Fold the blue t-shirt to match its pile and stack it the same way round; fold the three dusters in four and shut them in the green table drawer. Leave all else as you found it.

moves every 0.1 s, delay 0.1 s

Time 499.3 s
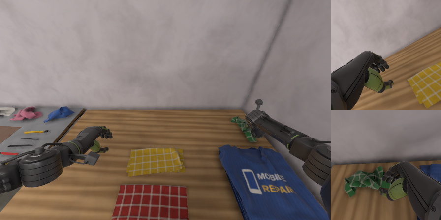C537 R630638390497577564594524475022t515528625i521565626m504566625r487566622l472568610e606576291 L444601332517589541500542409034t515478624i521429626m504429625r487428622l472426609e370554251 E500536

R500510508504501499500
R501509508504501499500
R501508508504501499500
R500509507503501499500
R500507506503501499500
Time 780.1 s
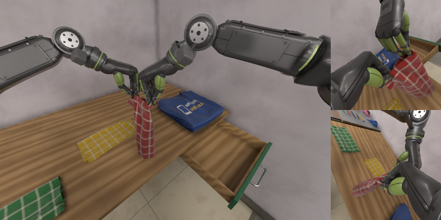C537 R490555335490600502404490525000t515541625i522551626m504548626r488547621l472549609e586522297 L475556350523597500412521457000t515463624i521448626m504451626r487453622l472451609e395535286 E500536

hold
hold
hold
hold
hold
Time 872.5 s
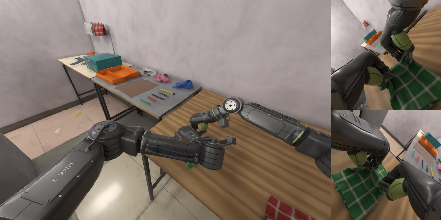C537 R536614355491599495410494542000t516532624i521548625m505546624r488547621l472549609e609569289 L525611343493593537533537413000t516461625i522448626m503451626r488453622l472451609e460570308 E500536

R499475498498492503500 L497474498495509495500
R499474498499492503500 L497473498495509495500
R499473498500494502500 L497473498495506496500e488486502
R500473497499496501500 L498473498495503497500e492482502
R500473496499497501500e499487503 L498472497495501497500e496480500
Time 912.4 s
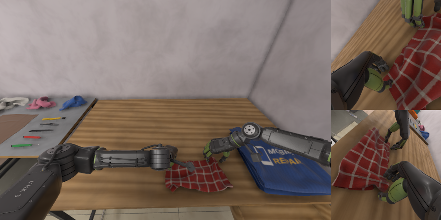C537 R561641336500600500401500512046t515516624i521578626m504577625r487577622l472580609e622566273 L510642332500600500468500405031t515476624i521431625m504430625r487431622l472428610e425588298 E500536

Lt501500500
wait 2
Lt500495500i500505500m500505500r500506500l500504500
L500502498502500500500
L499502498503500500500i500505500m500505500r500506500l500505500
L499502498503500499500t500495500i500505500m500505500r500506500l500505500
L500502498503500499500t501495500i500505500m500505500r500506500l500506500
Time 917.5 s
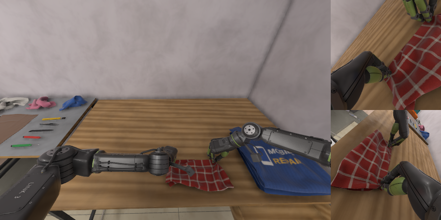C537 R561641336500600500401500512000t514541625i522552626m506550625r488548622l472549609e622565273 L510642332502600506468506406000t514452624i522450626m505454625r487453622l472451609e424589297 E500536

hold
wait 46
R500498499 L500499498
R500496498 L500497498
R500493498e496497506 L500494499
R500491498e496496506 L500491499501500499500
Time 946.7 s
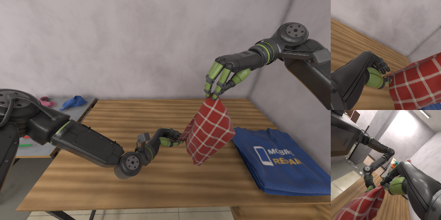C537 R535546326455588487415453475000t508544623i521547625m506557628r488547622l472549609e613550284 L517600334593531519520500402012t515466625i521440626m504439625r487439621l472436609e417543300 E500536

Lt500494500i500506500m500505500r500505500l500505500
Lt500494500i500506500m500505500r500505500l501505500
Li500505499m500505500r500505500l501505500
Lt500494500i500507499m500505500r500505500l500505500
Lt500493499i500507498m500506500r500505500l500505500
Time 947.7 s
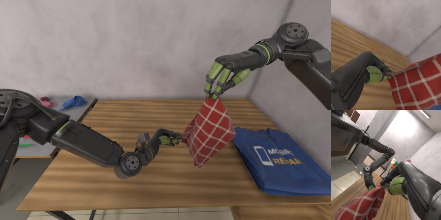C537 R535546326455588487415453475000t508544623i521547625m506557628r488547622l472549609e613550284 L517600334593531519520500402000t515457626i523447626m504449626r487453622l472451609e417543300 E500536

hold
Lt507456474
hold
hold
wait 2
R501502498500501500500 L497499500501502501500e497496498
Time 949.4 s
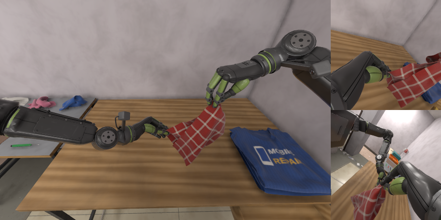C537 R538554327462592495408461489000t508544623i521547625m506558628r488547622l472549609e618551278 L503593337589545494493501400000t514454625i522446627m502451625r487453622l472451609e400533287 E500536

R504513500498507497500 L487483497505505508500
R504514500498508497500 L487482496506504509500
R504514499498508496500 L487481496506504509500
R504514499498507497500 L489479496506504509500
R504514499498507497500 L490478497506504509500
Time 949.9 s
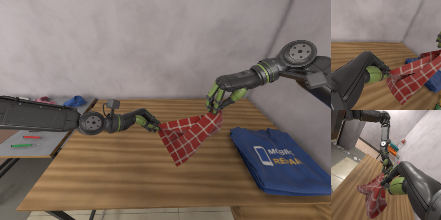C537 R540561328467594496406467502000t508544623i521547625m506558628r488547622l472549609e621552275 L494585336580559490482507402000t514454625i522446627m502451625r487453622l472451609e395524278 E500536

R504515500497508497500 L492479496506505509500
R503515500497508497500 L494479496506504509500
R501515500497507497500 L497479496505502509500
R501513500496507498500 L501480495505501509500
R501510499496506499500 L502486495505500507500
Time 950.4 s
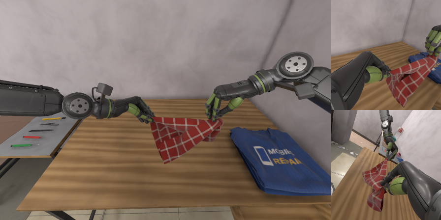C537 R541568329472596496405473517000t508544623i521547624m506558628r488547622l472549609e624553272 L489574335569572492474514404000t515453624i522445627m502451624r487453622l472451609e396512269 E500536

R500508499497504500500 L503490495504499504500e508492501
R499506500497503500500 L504493493502499503500e504498503
R499506500497503500500 L503494493502498504500e505498503
R498507500497503500500 L503492493503497504500e496507505
R497510500495505500500 L503486493505495505500e481523508
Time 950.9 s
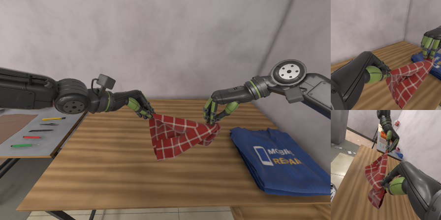C537 R541573329473596491407476526000t508544623i521547624m506558628r488547622l472549609e624554271 L489569334562579497474517405000t515453624i522445627m502451624r487453622l472451609e401503263 E500536

R495513500493507499500 L502483492506494506500e486518506
R494514500493507499500 L501482491507495508500e498505503
R494513500493507500500 L503483490507495508500e503498502
R495513500493507501500 L504484491506495508500e506497504
R495513501493507501500 L504485492506494508500e508497507
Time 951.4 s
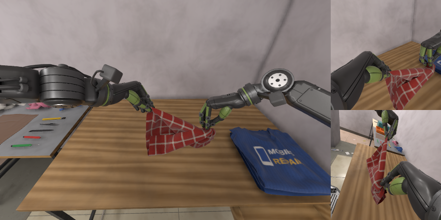C537 R538579330472595483410480539000t508544623i521546624m506558628r488547622l472549609e623555272 L489560331552585512481525405000t515453624i522445627m503452624r487453622l472451609e394509262 E500536

R494512501494507501500 L506486493505494508500e511495509
R494511501494507502500 L509487494505493508500e515493512
R494511500494506502500i497480489e495502508 L512488494505493507500e521490513
R494510500494506502500 L516488494505493507500e526484511
R494509501495507503500 L518488495504493507500
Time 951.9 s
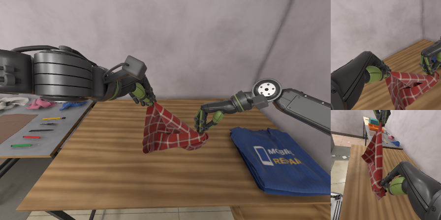C537 R534585331467591475416484552000t508544623i521546624m506558628r488547622l472549609e623556274 L492553329537589526488532406000t515452624i522445627m503452624r487453622l472451609e400505263 E500536

R494509501495507503500 L519490495504493507500
R495507500496505502500 L516493496504495506500
R496505499497503501500 L511495497503497504500
L505498498
R499501499500501500500
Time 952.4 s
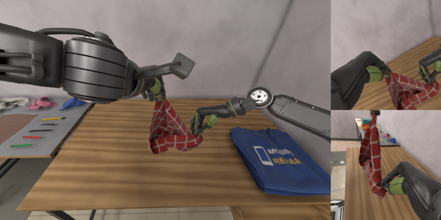C537 R530589331461588471422486561000t507544623i521545624m507558628r488547622l472549609e621557275 L499548328524590535494538408000t515452624i522445627m503452624r487453622l472451609e414495264 E500536

L500500498500500500500
R501500498
R501499498500500500500
hold
hold
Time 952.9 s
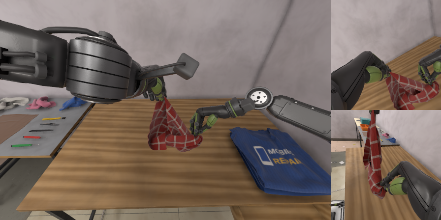C537 R530589331461587471423486562000t507544623i521545624m507558628r488547622l472549609e622557274 L500548328523590536494538408000t515452624i522445627m503452624r487453622l472451609e414495264 E500536

hold
hold
hold
hold
hold
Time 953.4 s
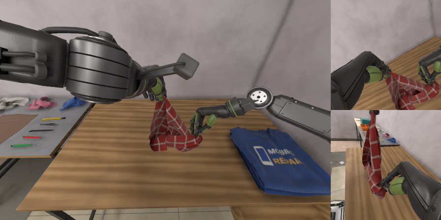C537 R530589331461587471423486562000t507544623i521545624m507558628r488547622l472549609e622557274 L500548328523590536494538408000t515452624i522445627m503452624r487453622l472451609e414495264 E500536

hold
hold
hold
hold
hold
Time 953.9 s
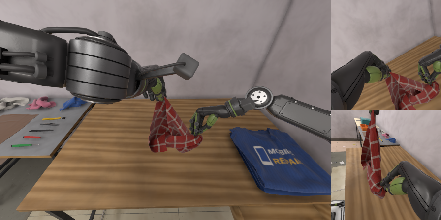C537 R530589331461587471423486562000t507544623i521545624m507558628r488547622l472549609e622557275 L500548328523590536494538408000t515452624i522445627m503452624r487453622l472451609e414495264 E500536

Rt512534481i498485492m498484492r499502500l499502500
Rt509511494i499503500m498498496r499508500l498510501
Rt508482502i500524503m498515499r499527502l499522501
Rt509471502i500528502m500514498r499526500l500523500
Rt510468502i500526500m500516498r501518499
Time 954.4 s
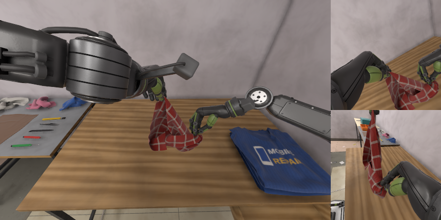C537 R530589331461587471423486562000t507544622i521550624m504562626r487558623l470560610e622557275 L500548328523590536494538408000t515452624i522445627m503452624r487453622l472451609e414495264 E500536

Rt503484500i500514499m500508499r501507498l501509499
Rt500496500i500506500l501506499
Rt499501500i500501500r500501500
Rt499502500
hold
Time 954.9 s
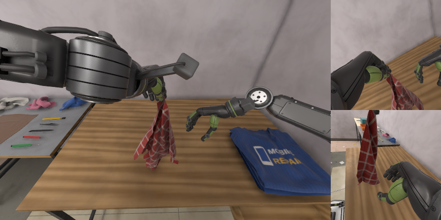C537 R530589331461587471423486562046t516516624i521577625m504577625r487577621l472579609e622557275 L500548328523590536494538408000t515452624i522445627m503452624r487453622l472451609e414495264 E500536

hold
hold
hold
hold
R502500498
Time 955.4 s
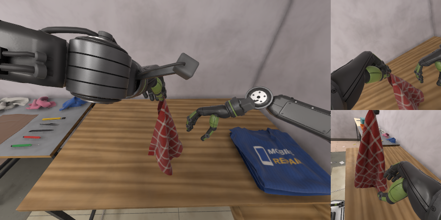C537 R530589331461587471423486562044t515517624i521576625m504577625r487577622l472579609e622557274 L500548328523590536494538408000t515452624i522445627m503452624r487453622l472451609e414495264 E500536

R504499498
R509497499499501501500
R514495499498502502500
R520496499495504503500
R526499499492505505500
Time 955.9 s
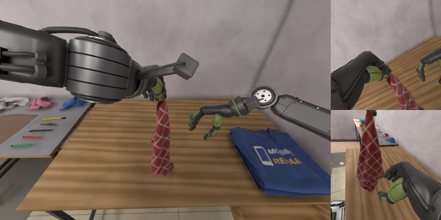C537 R534588331459586471424486563044t515517624i521576625m504577625r487577622l472579609e623557272 L500548328523590536494538408000t515452624i522445627m503452624r487453622l472451609e414495264 E500536

R530503500491505506500
R531507500490505507500
R529510500490505507500
R526512500490505507500e501505498
R520510499493503505500e499505501
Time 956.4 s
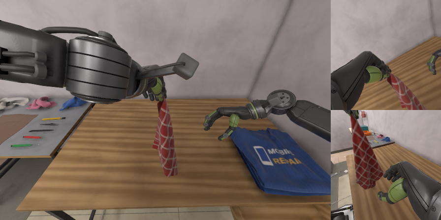C537 R548589332447576461432489572044t515517624i521576625m504577625r487577622l472579609e627561265 L500548328523590536494538408000t515452624i522445627m503452624r487453622l472451609e414495264 E500536

Re497505505
hold
R499501499500500500500
hold
hold
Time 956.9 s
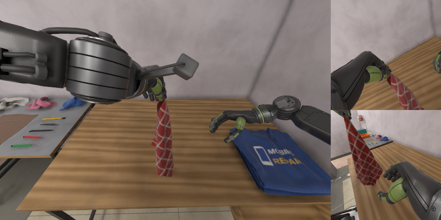C537 R553592332443570458434491575044t515517624i521576625m504577625r487577622l472579609e628562263 L500548328523590536494538408000t515452624i522445627m503452624r487453622l472451609e414495264 E500536

hold
hold
hold
hold
hold
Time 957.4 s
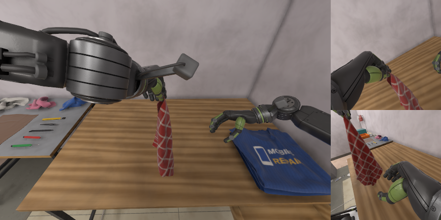C537 R553592332443570458434491575044t515517624i521576625m504577625r487577622l472579609e628562263 L500548328523590536494538408000t515452624i522445627m503452624r487453622l472451609e414495264 E500536

hold
hold
hold
hold
hold
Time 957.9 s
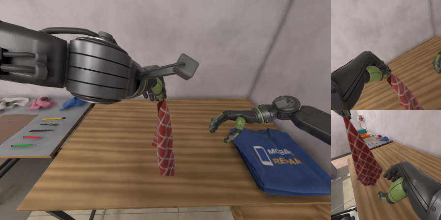C537 R553592332443570458434491575044t515517624i521576625m504577625r487577622l472579609e628562263 L500548328523590536494538408000t515452624i522445627m503452624r487453622l472451609e414495264 E500536

hold
hold
hold
hold
hold
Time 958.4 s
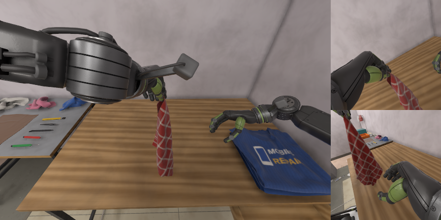C537 R553592332443570458434491575044t515517624i521576625m504577625r487577622l472579609e628562263 L500548328523590536494538408000t515452624i522445627m503452624r487453622l472451609e414495264 E500536

hold
hold
hold
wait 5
Rt500501500r500496500l500496500 L500500498500503500500
R500500498499500500500t500510499i500496500m500497499 L499499497500506500500
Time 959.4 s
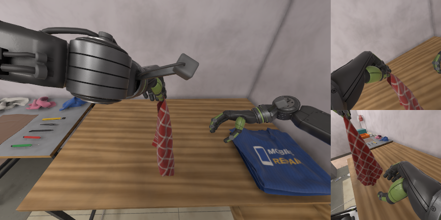C537 R553592332443570458434491575044t515517624i521576625m504577625r487577622l472579609e628562263 L500548328523590536494538408000t515452624i522445627m503452624r487453622l472451609e414495264 E500536

R500501498499499500500t500504500m500496500 L498499496500510501500
R500502499t500511498i500494499m500496499 L499500495500514501500
R500502499499499501500t500498500i500499500m500498500 L499500495500515501500e482515504
Rt500508499i500496500m500498500 L498499495500515500500e483514503
R500502498t500495501i500502501m500500501 L499499495500515500500
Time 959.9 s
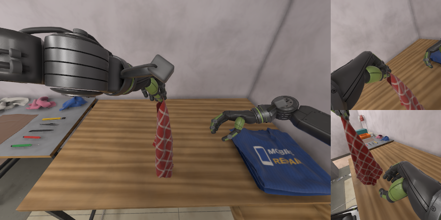C537 R553592332443569456433492574032t515525623i521571625m504572625r487573622l472575609e628562264 L499548326529591529473537411000t515452624i522445627m503452624r487453622l472451609e406500264 E500536

R499502499499499500500 L499500495500515501500
R499503499 L499500495500515501500
R499502499499499501500 L499500495500515501500
R499502498 L500500495500514501500
L500499495501515501500
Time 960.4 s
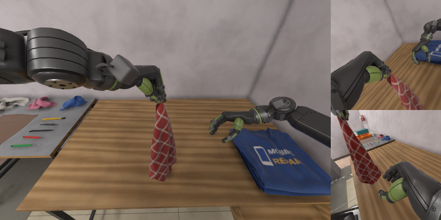C537 R552594332443568454432493573036t515522624i521573625m504573626r487573622l472575609e627563265 L498548324535592520449536422000t515452624i522445627m503452624r487453622l472451609e398507264 E500536

R500502499499499501500 L500500495500515500500
R499503499 L500500495500515500500
R498503499499499501500 L501500495501515501500t506460476
R499502498499499501500 L501500495501515501500
R498502498498499501500 L501500495501515501500
